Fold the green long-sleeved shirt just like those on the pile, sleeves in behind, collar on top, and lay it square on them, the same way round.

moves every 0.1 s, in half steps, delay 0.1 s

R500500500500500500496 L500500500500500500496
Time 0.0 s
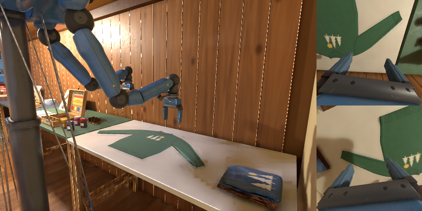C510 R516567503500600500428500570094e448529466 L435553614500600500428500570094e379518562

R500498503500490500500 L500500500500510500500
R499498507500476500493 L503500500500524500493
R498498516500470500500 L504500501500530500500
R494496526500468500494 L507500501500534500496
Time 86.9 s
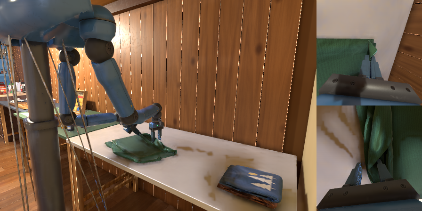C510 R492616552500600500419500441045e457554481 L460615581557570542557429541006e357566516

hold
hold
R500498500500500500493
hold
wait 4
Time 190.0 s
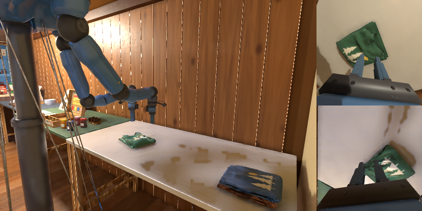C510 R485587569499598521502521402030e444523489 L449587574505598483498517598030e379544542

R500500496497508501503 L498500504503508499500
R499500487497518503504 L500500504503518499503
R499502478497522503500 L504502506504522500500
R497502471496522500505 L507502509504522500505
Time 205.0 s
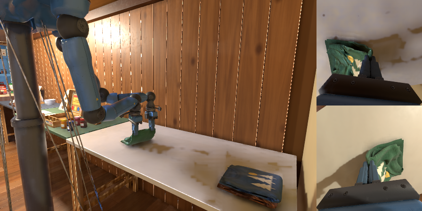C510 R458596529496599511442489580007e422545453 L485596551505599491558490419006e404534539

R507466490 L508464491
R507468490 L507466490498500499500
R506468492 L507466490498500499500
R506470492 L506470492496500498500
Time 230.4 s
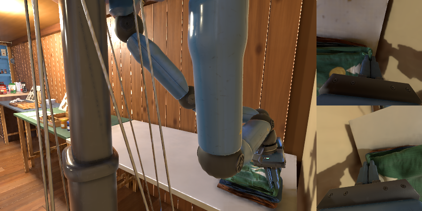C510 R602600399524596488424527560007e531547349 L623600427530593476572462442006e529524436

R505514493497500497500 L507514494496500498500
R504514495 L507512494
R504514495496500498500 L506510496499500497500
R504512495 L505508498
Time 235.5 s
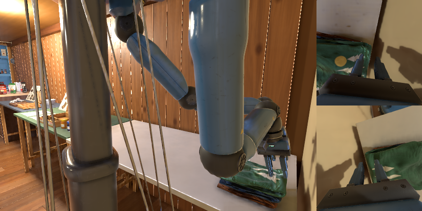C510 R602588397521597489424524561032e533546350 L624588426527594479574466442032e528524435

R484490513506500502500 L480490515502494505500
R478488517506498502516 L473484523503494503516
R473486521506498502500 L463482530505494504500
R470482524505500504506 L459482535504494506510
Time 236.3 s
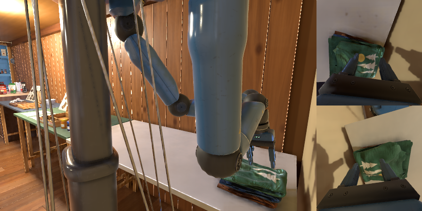C510 R591583407518598496423516561060e531547350 L609582438522596485581474448060e518532438

R467494527505500504500 L451498538505492504500
R466496529505500504505 L448500541504488506503
R462498532 L443500547504486506500
R461498535503500503503 L437500551505484504503
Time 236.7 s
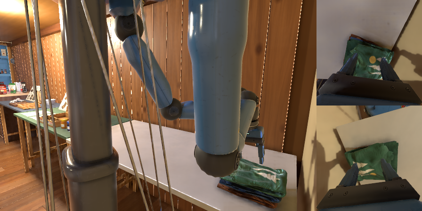C510 R583582413515599499422512562065e530547351 L598581447520598490586478454066e510537440

R457498538503500503500 L431502555505484504500
R455498539503500503503 L423504558504486506500
R452498540505500504500 L419502561504486506500
R450498541505500504503 L417502562505486504505
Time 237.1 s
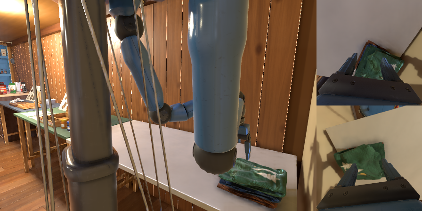C510 R574581421513599501422509562071e529546353 L582581460517598495591483463069e498542441

R449500543503500503500 L414502563505486504500
R451500544503500503500 L413502565504486506503
R451498544505500504500 L412504567504486506500
R451498544505500504505 L412504567504486506503
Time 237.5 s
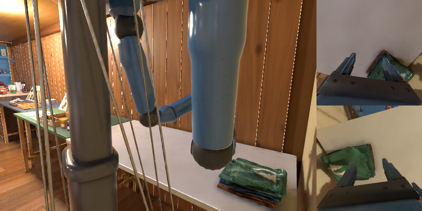C510 R562581431510599504422506562074e529546357 L562582474514599500595486473077e486545441

R452498545503500503500 L413502565504486506500
R453498543503498503503 L416502564507486505503
R454500541503498503500 L419504561507484505500
R457498538505500504503 L424504556504484506503
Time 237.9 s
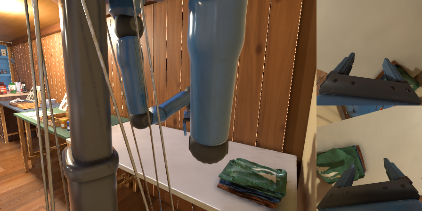C510 R552581441508599506422502562082e528545362 L543583489510599505598491484083e477547440

R459498535505500504500 L427502554504486506500
R462498534503500503503 L430502551506486507500
R468500530503500503500 L439500546506486507500
R471500527505500504503 L448500541505486504505
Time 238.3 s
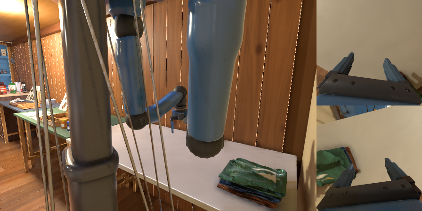C510 R543581449505599509422499562088e527543367 L527583501505599509600495495086e473547439

R475498522505500504500 L455502533505486504500
R480498517503500503500 L465502526504486506503
R486500512503500503500 L475500518504484506500
R492500508503500503500 L484500511505486504500
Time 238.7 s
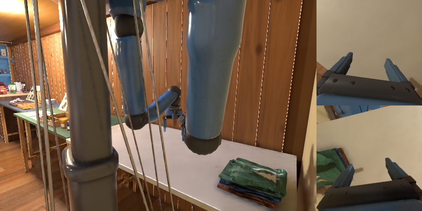C510 R538581453503599511422495562091e526542370 L518583507501599512600498506094e472547439

L491500505503492503500
R499498502
hold
hold
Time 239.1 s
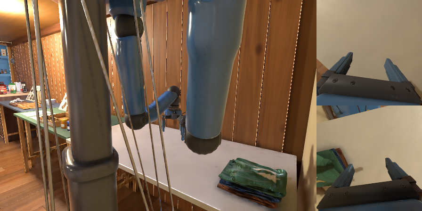C510 R537581454502599512422494562091e526542370 L516583508498599513599500511094e472547439

hold
hold
hold
hold
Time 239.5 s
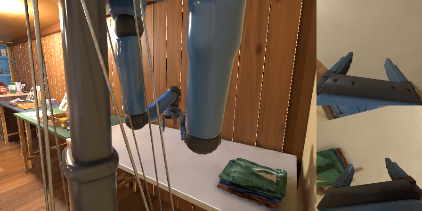C510 R537581454502599512422494562091e526542370 L517583508498599513599500511094e472547439

hold
hold
hold
hold
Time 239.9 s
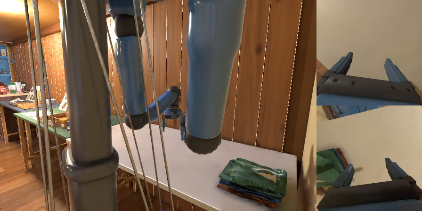C510 R537581454502599512422494562091e526542370 L517583508498599513599500511094e472547439

done
